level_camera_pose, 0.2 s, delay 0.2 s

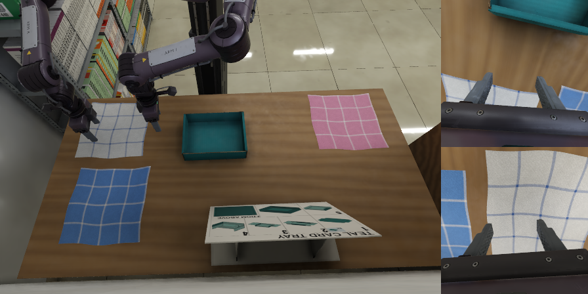R -498 763 484, 0 100 0, -14 0 99, 71. L -260 763 524, 0 100 0, 15 0 -99, 70. Base. Camera 871, -2 88 47, 100 2 0
R376691371500600500486500599071 L435691381500600500515500401070 B500500500

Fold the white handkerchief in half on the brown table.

B509481408
